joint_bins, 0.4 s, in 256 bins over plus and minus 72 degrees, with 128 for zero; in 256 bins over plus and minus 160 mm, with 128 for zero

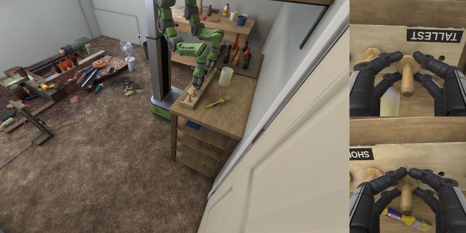R joints 29 -2 49 63 127 138 8, 471 -419 872, 2 -2 -100, -1 100 -2, 2, tips 20 -8 144, 18 9 144, -18 16 146, -18 -19 146. L joints -41 24 24 58 131 134 82, 473 -149 872, -1 -1 -100, -1 100 -1, 15, tips 19 15 145, 18 -16 145, -18 -14 145, -18 14 145. Torso joints 728. Base. Camera 734 -1265 1514, -31 59 -75, 88 48 1

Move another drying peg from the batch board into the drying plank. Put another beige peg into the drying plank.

128 129 124 128 131 124 131 0 128 126 129 128 131 130 128 130 129 128 125 130 128 129 125 127 131 124 130 0 128 128 128 128 128 128 128 128 128 128 128 128 128 128 128 128
